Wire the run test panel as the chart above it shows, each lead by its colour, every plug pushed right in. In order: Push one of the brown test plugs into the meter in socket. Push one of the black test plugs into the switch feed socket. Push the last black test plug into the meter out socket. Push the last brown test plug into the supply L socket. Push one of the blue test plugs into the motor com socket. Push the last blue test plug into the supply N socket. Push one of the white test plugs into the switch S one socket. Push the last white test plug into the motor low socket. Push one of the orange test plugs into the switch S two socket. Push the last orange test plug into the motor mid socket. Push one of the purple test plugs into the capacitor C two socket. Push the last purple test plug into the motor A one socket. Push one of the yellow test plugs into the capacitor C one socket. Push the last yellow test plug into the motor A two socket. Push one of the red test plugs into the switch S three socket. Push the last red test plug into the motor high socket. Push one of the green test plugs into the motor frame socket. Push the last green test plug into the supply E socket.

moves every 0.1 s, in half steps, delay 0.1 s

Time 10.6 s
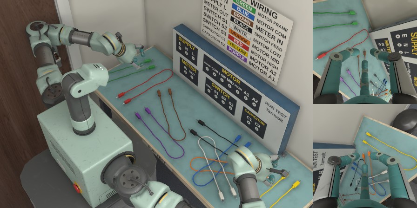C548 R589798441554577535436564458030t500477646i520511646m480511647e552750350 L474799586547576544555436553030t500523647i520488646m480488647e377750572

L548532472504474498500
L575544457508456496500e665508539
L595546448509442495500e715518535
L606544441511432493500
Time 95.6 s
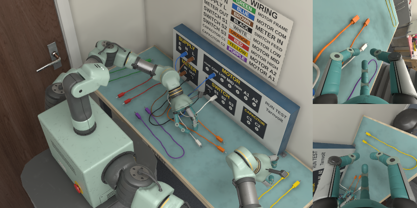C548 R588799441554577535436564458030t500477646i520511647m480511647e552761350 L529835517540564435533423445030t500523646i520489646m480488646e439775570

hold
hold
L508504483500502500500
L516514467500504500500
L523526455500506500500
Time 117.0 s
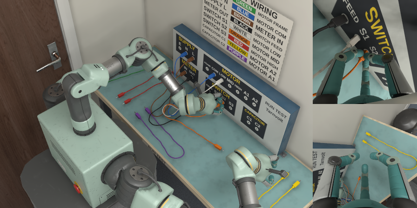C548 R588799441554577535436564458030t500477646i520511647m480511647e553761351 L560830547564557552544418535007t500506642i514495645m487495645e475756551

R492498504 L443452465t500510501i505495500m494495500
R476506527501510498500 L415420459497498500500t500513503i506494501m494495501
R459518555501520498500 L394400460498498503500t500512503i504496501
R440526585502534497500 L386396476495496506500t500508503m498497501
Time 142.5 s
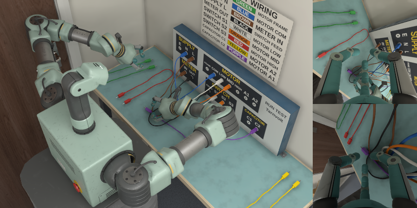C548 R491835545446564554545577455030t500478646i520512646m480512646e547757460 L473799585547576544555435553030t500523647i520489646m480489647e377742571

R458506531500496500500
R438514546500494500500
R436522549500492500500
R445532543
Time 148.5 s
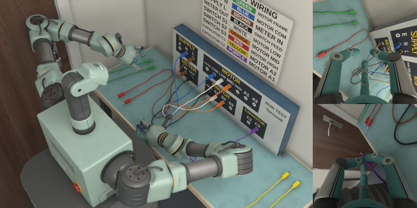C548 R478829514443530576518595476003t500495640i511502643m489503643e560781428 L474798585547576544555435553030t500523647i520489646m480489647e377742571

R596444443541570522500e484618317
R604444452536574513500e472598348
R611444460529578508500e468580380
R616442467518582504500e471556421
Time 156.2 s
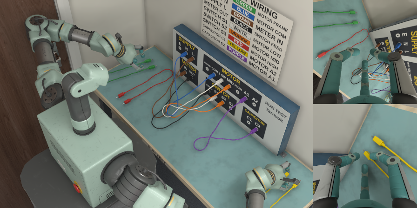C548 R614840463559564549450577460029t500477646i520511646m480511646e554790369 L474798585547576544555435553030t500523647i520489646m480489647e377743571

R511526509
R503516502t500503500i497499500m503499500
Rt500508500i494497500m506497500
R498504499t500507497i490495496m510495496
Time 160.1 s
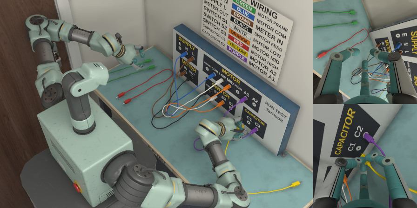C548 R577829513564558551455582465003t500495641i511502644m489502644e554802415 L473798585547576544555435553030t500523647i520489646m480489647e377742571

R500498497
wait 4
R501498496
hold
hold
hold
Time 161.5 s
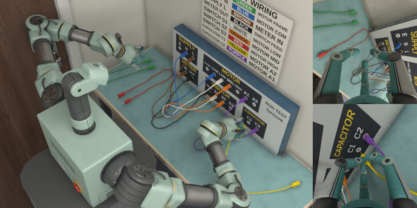C548 R579830514565556551456583465003t500495641i511502644m489502644e554801415 L474799585547576544555435553030t500523647i520489646m480489647e377742571

R515498510
R515496510
R515496510
R518496509
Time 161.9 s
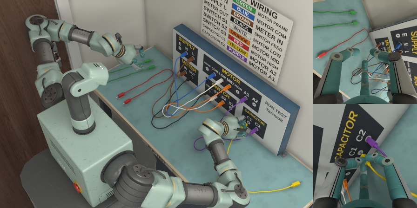C548 R581830516566556551456583466002t500495641i511502644m489502644e554801416 L473799585547576544555435553030t500523647i520489646m480489647e377742571

R520498511
R521498512
R521498512
R520498511
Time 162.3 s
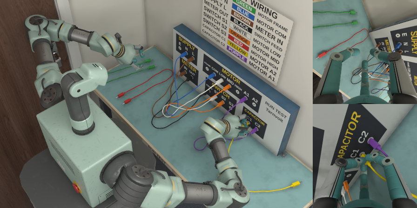C548 R582830517565556551456583466002t500496640i511503644m489503644e554800418 L473798585547576545555435553030t500523647i520489646m480489647e378742571

hold
hold
hold
R504500498t500512492i474488481m526488481
R498498493t500504498i490495495m510495495
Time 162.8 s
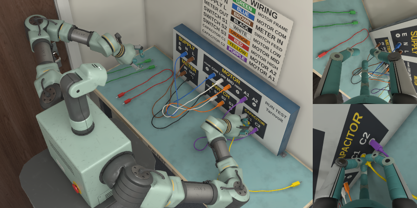C548 R583830518565556551456583466002t500496640i511503644m489503644e554800418 L473798585547576544555435553030t500523647i520489646m480489647e378742571

R495498491t500499500i501500500m499500500
R490496487t500498500i501501500m499501500
R477482471t500498500i502502500m498502500
R466464450t500497500i503502500m498502500
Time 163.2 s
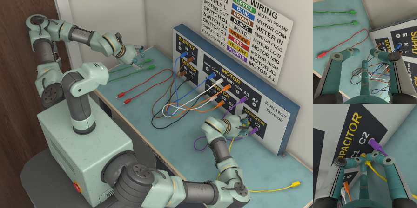C548 R582830517566556551456583466007t500493641i513504644m486504645e554800417 L474799585547576544555435553030t500523647i520489646m480489647e377742571

R467446416502502497500t500490503i505506501m495506501
R485440386505506494500t500488504m495506501
R512446366507512491500t500489505i504505502m496505502
R535456359507516488500t500493503m498503501
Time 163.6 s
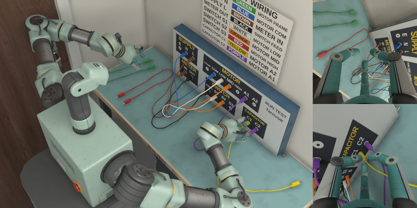C548 R579822502568553551457585469024t500482645i518509645m481510646e556800404 L473798585547576544555435553030t500523647i520489646m480489647e377742571

R555466357506518489500t500496502i502502501
R566476358502520494500
R575486360499520502500t500498500
R581496362497520508500t500499500
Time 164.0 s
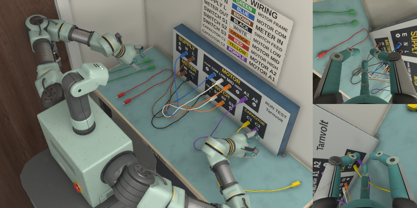C548 R589817480575549544458587475029t500478646i520511646m481511646e557795385 L474798585547576544555435553030t500523647i520489646m480489647e377742571

R587510367493520515500
R591524373489520520500
R591546386489518524500
R585564402490514523500
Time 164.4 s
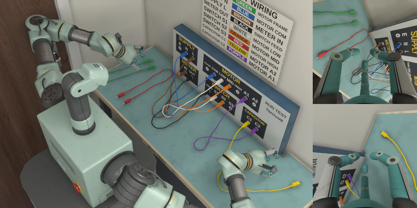C548 R603821459574558534447582476029t500477646i520511646m481511646e556786369 L474798585547576544555435553030t500523647i520489646m480489647e377742571

R569576429494510518500
R549576454
R526554477
R512532489
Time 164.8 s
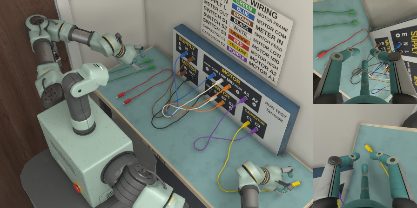C548 R612833450571564529440576476029t500477646i520511646m481511646e555785365 L474798585547576544555435553030t500523647i520489646m480489647e377742571

R502512497
hold
hold
hold
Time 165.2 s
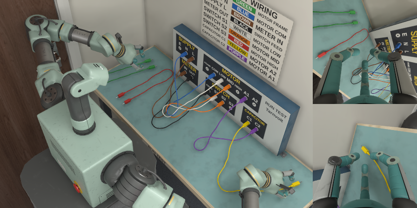C548 R613835450571565529440576476029t500477646i520511646m481511646e554786365 L474798585547576544555435553030t500523647i520489646m480489647e377742571

hold
hold
hold
R497496500
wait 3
R517504508
R536514516
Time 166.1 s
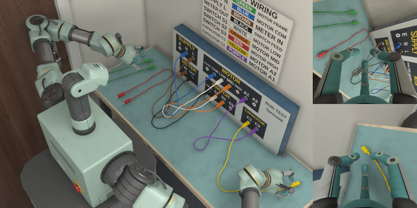C548 R613835450571564529440576476029t500477646i520511646m481511646e555786366 L474798585547576544555435553030t500523647i520489646m480489647e377742571

R552524521498498499500
R554532522
R543538516
R530538511
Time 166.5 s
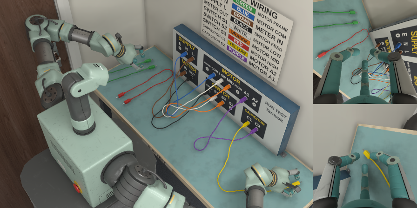C548 R621840454571565529440576475029t500477646i520511646m481511646e556789371 L474798585547576544555435553030t500523647i520489646m480489647e377742571

R516528505501500498500
R506516502t500504500i497498500m503498500
R500508500t500506500i495498500m504498500
Rt500508497i489495496m510495496
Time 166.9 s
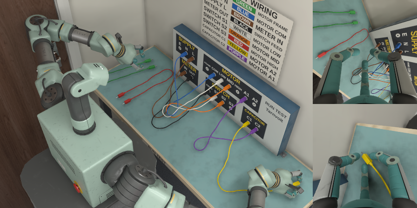C548 R623844455571564529441577475024t500480646i518509646m482509646e556791373 L474798585547576544555435553030t500523647i520489646m480489647e377742571

R498504499t500518491i476487486m523487486
Rt500527483i467482473m533482474
Rt500524485i468483473m532483474
Rt500517489m532486474
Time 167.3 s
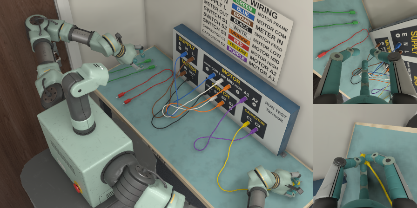C548 R623845455571564529441577475003t500494640i511502643m489502642e556791374 L474798585547576544555435553030t500523647i520489646m480489647e377742571

Ri468486474
Rt500515490
Ri468487473m532487474
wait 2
R494476498
R484452498
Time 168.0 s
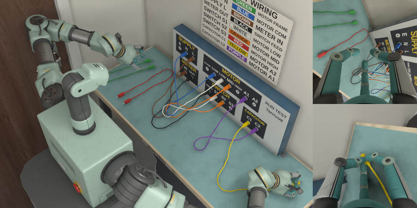C548 R623844455571564529441577475003t500494640i511502643m489502643e556791373 L474798585547576544555435553030t500523647i520489646m480489647e377742571

R463420504500498500500
R439402513500496500500
R415394530501492498500i467488472m532488473
R400394543501488496500
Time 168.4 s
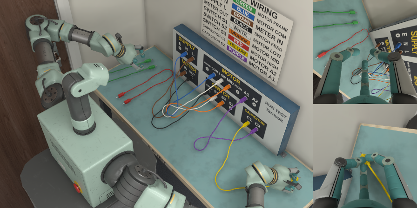C548 R617833456571564530441577475003t500494640i511502643m489502643e557786370 L474798585547576544555435553030t500523647i520489646m480489647e377742571

R390402561501484496500
R389408570502482494500
R389416583504482495500
R389422588504482495500
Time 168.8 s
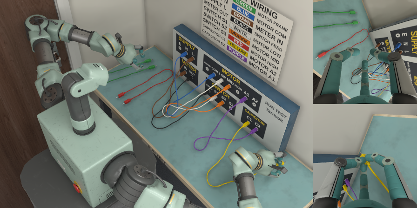C548 R601818466570562537446579471003t500494640i511502643m489502643e559785375 L474798585547576545555435553030t500523647i520489646m480489647e377742571

R393426596504480495500t500514491i466489472m533489473
R396432602502480494500
R405438611504482495500
R413444620502484497500
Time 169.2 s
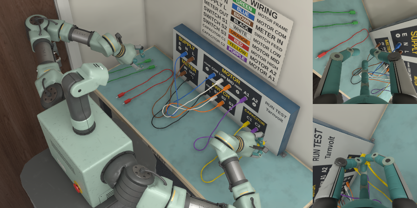C548 R584807481567559545451581467003t500495640i511503643m489503643e562786390 L474798585547576544555435553030t500523647i520489646m480489647e377742571

R433456630502486497500t500513491m534488472
R457466635i466489471
R492482616501494498500
R518492590
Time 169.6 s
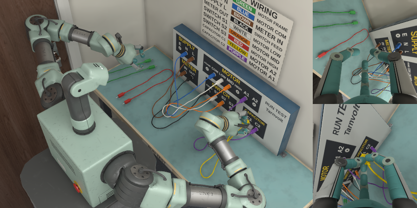C548 R574800502565558550455582464003t500495640i511503643m489503643e562786412 L474799585547576544555435553030t500523647i520489646m480489647e377742571

R525498553t500513492
R519498525i465489471
Rt500512492m534489471
Ri465489470
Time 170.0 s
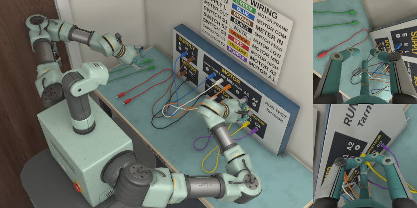C548 R577800511564558550455582464003t500495641i511503643m489503643e561785417 L474799585547576544555435553030t500523647i520489646m480489647e377742571

hold
hold
Rm535489471
R506496499501500498500t500511493
R513496503504498495500
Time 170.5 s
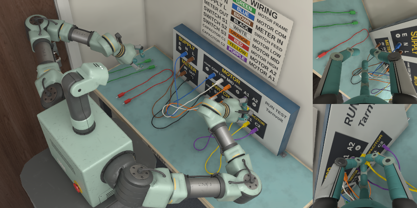C548 R578800512564557551455582464003t500495641i511503643m489503643e561785417 L473799585547576544555435553030t500523647i520489646m480489647e377742571

R518496506m535489470
R518498509i464489469
R515498510
R515498510
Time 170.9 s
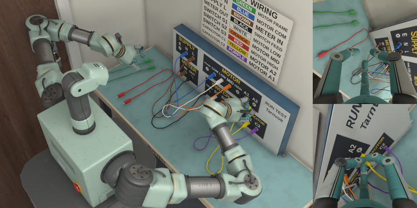C548 R580800513565556552457583465003t500495641i511503643m489503643e561785417 L474798585547576544555435553030t500523647i520489646m480489647e377742571

R515496510
R515496510t500510494
R515496510
R517496511m536489469
